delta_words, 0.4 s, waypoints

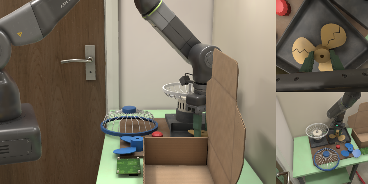R 194 371 1062, 0 100 0, 76 0 65, 38. Camera 416, 0 23 97, 100 0 0

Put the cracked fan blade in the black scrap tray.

R down 2 tipaway 0 open 22
